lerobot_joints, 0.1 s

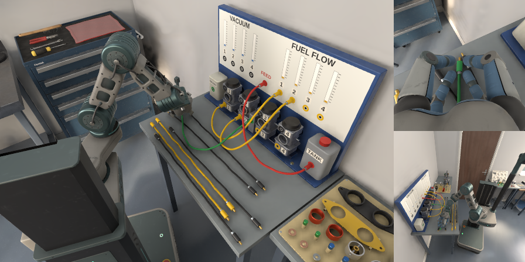R joints 32 75 26 129 -50 23 58, 359 -410 49, 71 -11 -70, -59 -63 -51, 28, tips 0 -23 157, 24 0 158, 0 23 157, -23 0 157. Torso joints 549. Base. Camera -591 -283 800, 70 -14 -70, -26 -96 -7
{"j1.pos": 31.9, "j2.pos": 74.6, "j3.pos": 25.8, "j4.pos": 129.1, "j5.pos": -50.4, "j6.pos": 22.5, "j7.pos": 58.5, "grip.pos": 17, "thumb_x.pos": 0.0, "thumb_y.pos": -23.4, "thumb_z.pos": 157.5, "index_x.pos": 23.8, "index_y.pos": 0.0, "index_z.pos": 157.6, "middle_x.pos": 0.0, "middle_y.pos": 23.4, "middle_z.pos": 157.3, "ring_x.pos": -23.3, "ring_y.pos": 0.0, "ring_z.pos": 157.1, "t1.pos": 548.9, "forward.pos": 0.0, "left.pos": 0.0, "turn_left.pos": 0.0}

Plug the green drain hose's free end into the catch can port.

{"j1.pos": 31.4, "j2.pos": 75.0, "j3.pos": 26.7, "j4.pos": 129.8, "j5.pos": -49.7, "j6.pos": 20.7, "j7.pos": 57.8, "grip.pos": 18, "thumb_x.pos": 0.0, "thumb_y.pos": -23.6, "thumb_z.pos": 157.6, "index_x.pos": 23.7, "index_y.pos": 0.0, "index_z.pos": 157.0, "middle_x.pos": 0.0, "middle_y.pos": 23.8, "middle_z.pos": 157.4, "ring_x.pos": -23.7, "ring_y.pos": 0.0, "ring_z.pos": 157.3, "t1.pos": 548.9, "forward.pos": 0.0, "left.pos": 0.0, "turn_left.pos": 0.0}
